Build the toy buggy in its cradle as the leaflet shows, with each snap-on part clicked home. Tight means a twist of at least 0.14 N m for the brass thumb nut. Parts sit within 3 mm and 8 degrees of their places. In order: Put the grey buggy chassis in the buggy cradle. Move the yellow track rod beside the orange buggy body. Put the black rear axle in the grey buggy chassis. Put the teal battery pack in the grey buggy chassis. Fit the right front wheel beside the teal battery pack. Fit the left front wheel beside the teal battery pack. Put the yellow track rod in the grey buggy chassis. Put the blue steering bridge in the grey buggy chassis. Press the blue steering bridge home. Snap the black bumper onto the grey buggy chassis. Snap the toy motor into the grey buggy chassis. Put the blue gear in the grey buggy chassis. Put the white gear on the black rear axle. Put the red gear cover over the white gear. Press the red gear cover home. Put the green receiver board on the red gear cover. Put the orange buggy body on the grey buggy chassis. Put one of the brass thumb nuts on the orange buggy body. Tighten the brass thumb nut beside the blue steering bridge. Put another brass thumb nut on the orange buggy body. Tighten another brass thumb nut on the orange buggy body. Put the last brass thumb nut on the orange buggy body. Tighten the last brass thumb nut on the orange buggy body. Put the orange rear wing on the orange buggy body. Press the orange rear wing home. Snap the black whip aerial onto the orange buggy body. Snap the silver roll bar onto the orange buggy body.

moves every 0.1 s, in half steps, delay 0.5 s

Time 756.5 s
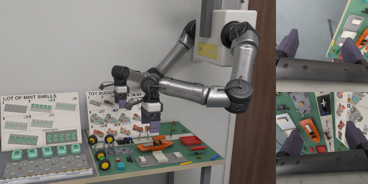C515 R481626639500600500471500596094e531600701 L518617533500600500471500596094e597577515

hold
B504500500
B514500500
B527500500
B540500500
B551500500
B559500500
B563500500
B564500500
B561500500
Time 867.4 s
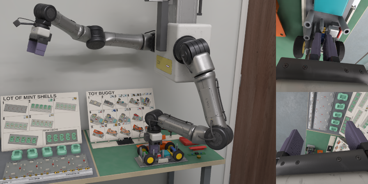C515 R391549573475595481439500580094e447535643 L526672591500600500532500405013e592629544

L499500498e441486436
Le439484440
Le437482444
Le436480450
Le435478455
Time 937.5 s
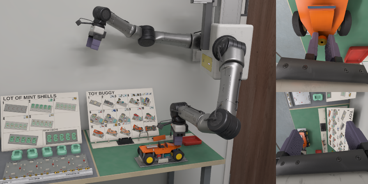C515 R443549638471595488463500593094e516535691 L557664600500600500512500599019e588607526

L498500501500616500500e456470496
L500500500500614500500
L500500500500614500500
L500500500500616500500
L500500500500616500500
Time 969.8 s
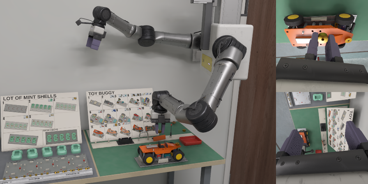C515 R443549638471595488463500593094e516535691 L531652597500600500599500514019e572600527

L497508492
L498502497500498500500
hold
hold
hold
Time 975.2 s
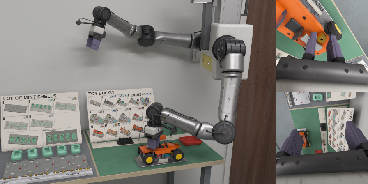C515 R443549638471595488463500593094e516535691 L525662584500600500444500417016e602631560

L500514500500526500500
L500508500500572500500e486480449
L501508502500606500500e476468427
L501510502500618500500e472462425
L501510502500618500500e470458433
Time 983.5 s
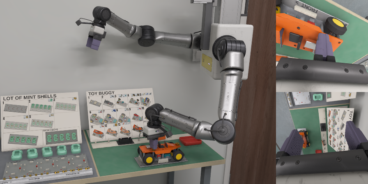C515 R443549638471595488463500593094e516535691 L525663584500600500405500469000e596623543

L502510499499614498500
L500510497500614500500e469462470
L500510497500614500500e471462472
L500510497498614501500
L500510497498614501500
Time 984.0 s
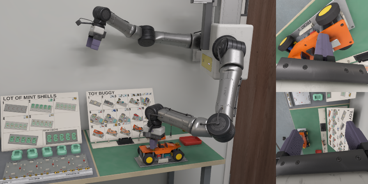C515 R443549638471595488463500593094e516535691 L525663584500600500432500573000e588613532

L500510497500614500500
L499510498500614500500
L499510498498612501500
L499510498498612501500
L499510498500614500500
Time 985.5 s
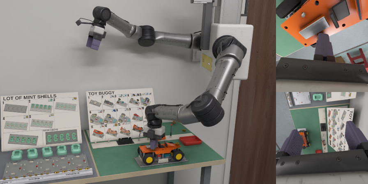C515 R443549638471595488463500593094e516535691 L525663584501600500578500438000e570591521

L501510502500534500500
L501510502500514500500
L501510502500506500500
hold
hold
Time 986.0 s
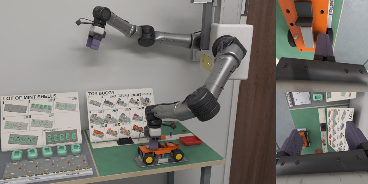C515 R443549638471595488463500593094e516535691 L525663584500600500498500400000e566585520

L501502502
L501494502500492500500
L500494500500454500500
L500496500500412500500
L502500499500392500500
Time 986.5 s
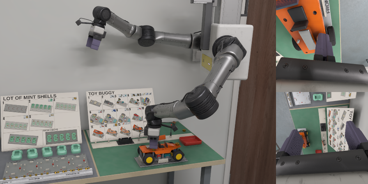C515 R443548638471595488463500593094e516535691 L525663584500600500488500401000e565585520

L501500502500388500500
L500500500500386500500
L498500501500386500500
L500502500500386500500
L500502500500386500500
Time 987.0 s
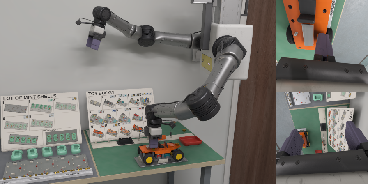C515 R443548638471595488463500593094e516535691 L525662584500600500540500408000e568587520

L500500500500386500500
L500500500500386500500
L500500500500386500500
L500500500500388500500
L500500500500388500500e517522510
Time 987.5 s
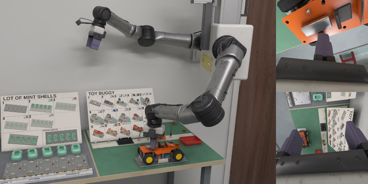C515 R443548638471595488463500593094e516535691 L525662584500600500600500499000e573594521

L500502500500386500500
L500502500500386500500
L501500502499386498500
L500500500500386500500
L500500500500386500500
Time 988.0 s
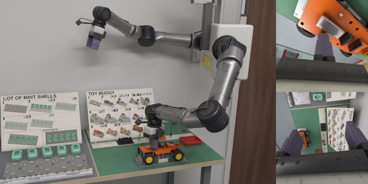C515 R443549638471595488463500593094e516535691 L525662584500600500560500580000e579600524

L500500500500388500500
L500500500500388500500
L500502500500386500500e526532531
L500502500500386500500
L500500500498388501500
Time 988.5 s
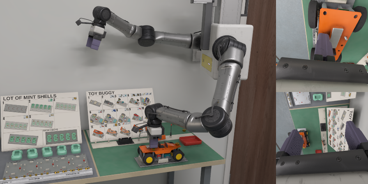C515 R443548638471595488463500593094e516535691 L525662584500600500460500592000e585609528

L501500502498388501500
L501500502500386500500
L500502500500388500500e526538555
L500502500500394500500
L500500500500406500500
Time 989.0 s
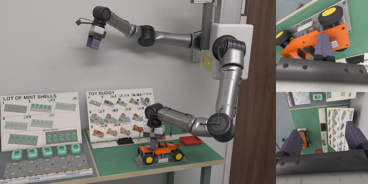C515 R443549638471595488463500593094e516535691 L525662584500600500400500502000e593618537

L498500501500438500500
L498500501497468500500e507514531
L499498498497486500500e506510525
hold
Le505506511
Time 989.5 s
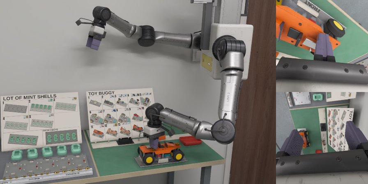C515 R443549638471595488463500593094e516535691 L525662584500600501434500425000e600628552

hold
hold
hold
L499508498
L500516500500508500500e508506514
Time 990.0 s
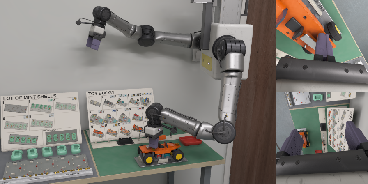C515 R443549638471595488463500593094e516535691 L525662584500600500447500415000e601631558

L501512502500546500500e502498496
L501510502500586500500e488480452
L501510502502608499500e476464420
L501510502502614499500e471460420
L503510500500614500500e472460432
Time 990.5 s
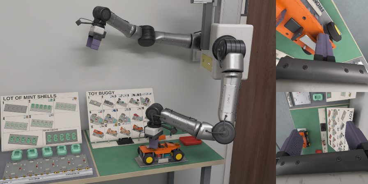C515 R443548638471595488463500593094e516535691 L525663584500600500442500419000e602631560

L503510500500614500500e472460442
L503510500500614500500e470460450
L503510500500612500500e471460455
L502510499497614500500
L503510498497614500500
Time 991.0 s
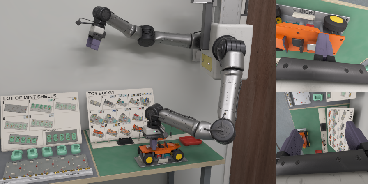C515 R443549638471595488463500593094e516535691 L525663584500600500400500492000e596623544

L503510498500612500500e480472475
L502510496500612500500e481474479
L502510496500614500500
L500510497497614500500
L500510497498612501500
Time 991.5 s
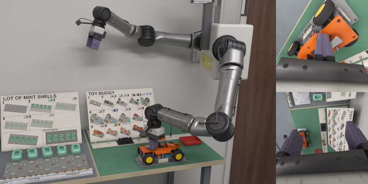C515 R443549638471595488463500593094e516535691 L525663584500600500443500582000e588613532

L500510497500614500500
L499510496500614500500
L498510497498612501500
L498510497498612501500
L498510497498614501500
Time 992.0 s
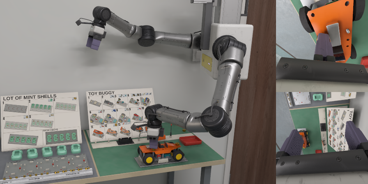C515 R443549638471595488463500593094e516535691 L525663584500600500540500592000e582605526

L498510497500614500500
L497510500500614500500
L497510500500612500500
L497510500500612500500
L497510500501614502500
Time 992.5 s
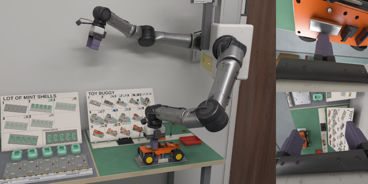C515 R443549638471595488463500593094e516535691 L526663584500600500599500513000e576598523

L498510501501614502500
L498510501500614500500
L498510501500612500500
L498510501500604500500
L500510503500592500500e476476500
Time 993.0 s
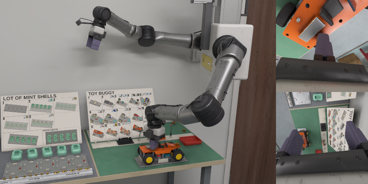C515 R443549638471595488463500593094e516535691 L526663584500600500553500415000e571591521

L500510503500564500500e478478500
L501510502500536500500
L501510502500516500500
hold
hold
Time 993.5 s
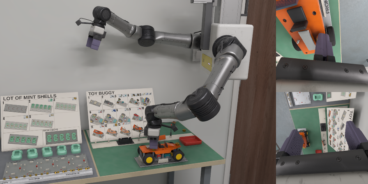C515 R443549638471595488463500593094e516535691 L525663584500600500471500404000e566585520

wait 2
L501502502
L501494502500492500500
L501494502500452500500
L500496500500408500500
L500500500500384500500
L500500500500380500500
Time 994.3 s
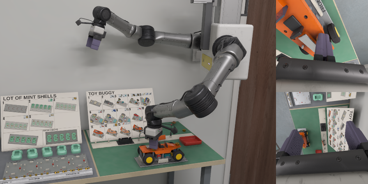C515 R443549638471595488463500593094e516535691 L525663584500600500456500410000e564583520

L500500500500380500500
L500500500500380500500
L500502500500380500500
L500502500500382500500
L500500500500382500500
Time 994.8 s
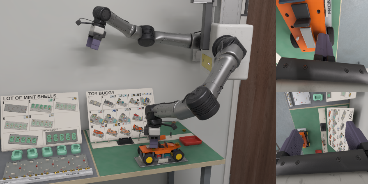C515 R443548638471595488463500593094e516535691 L525662584500600500521500402000e568587520

L500500500500380500500
L501500502500380500500
L501502502500382500500e517524510
L500500500500382500500
L499500498499380498500
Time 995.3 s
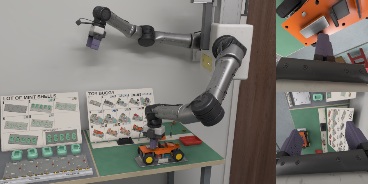C515 R443548638471595488463500593094e516535691 L525662584500600500599500485000e574594521

L500500500500380500500
L500502503500380500500
L500500500500380500500
L500500500500380500500
L500500500500380500500
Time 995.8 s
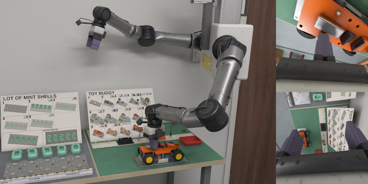C515 R443548638471595488463500593094e516535691 L525662584500600500567500574000e579601524

L500502500500382500500e526534526
L500502500500382500500
L500500500500380500500
L501500502500380500500
L501500502499382498500
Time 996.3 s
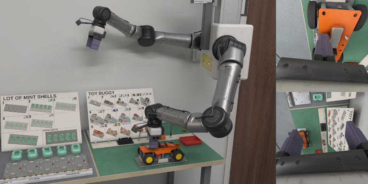C515 R443548638471595488463500593094e516535691 L525662584500600500464500593000e586610530

L500500500499382498500e528538551
L500500500498382501500
L500502500498390501500
L501502502500402500500
L500500500500434500500e512520538
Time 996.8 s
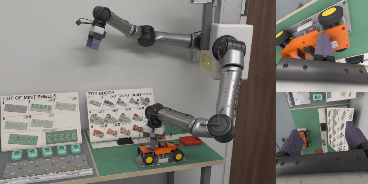C515 R443549638471595488463500593094e516535691 L525662584500600501401500511000e594620540

L499500498498466501500
L498498497498486501500
hold
L500500503
hold
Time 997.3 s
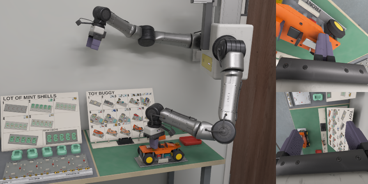C515 R443549639471595488463500593094e516535691 L526663584500600501439501421000e601629554

L500500500500500500500
hold
L500502500
L500508500
L500514500500508500500e506506515
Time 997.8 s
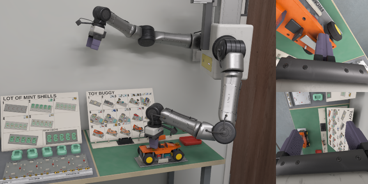C515 R443549638471595488463500593094e516535691 L525662584500600500444500417000e601629555

L501512502500546500500e500498497
L500510503500590500500e484478453
L501510502500612500500e471460423
L501510502500616500500e467456425
L501510502500616500500e468458437
L503510500500618500500
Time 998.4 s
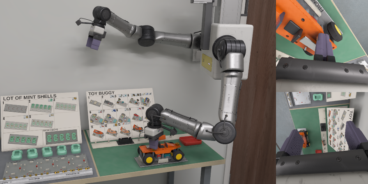C515 R443549638471595488463500593094e516535691 L525663584500600500427500431000e601630556

L503510500499618498500
L503510500499616498500
L502510499500616500500
L502510499500618500500
L502510499500616500500
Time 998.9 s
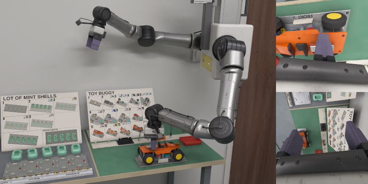C515 R443549638471595488463500593094e516535691 L525663584500600500402499520000e593619538

L503510498500616500500
L502510499498616501500
L500510497498618501500
L500510497500618500500
L500510497499616498500
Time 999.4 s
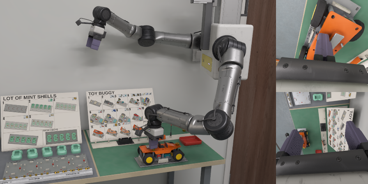C515 R443549638471595488463500593094e516535691 L525663584500600501469499595000e585609529

L500510497498616501500
L500510497498616501500
L499510498500616500500
L499510498500616500500
L499510498500618500500
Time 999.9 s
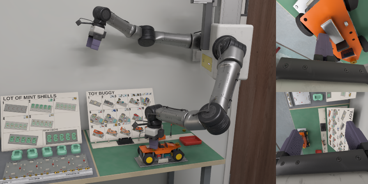C515 R443549638471595488463500593094e516535691 L525663584500600500568499573000e579601524

L499510498500618500500
L499510498500616500500
L497510500500616500500
L497510500500616500500
L498510501501616502500
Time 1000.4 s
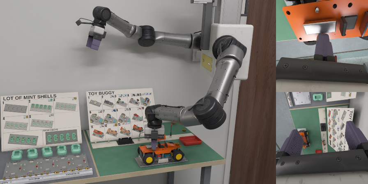C515 R443549638471595488463500593094e516535691 L526663584500600500597500477000e573594522

L498510501501608502500
L498510501500596500500
L498510501500566500500
L498510501500536500500
L501510502500514500500
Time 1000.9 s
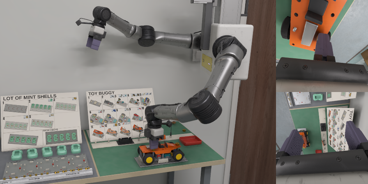C515 R443549638471595488463500593094e516535691 L526663584500600500527500404000e568588521

L501510502500506500500
hold
hold
L501502502
L501496502500492500500
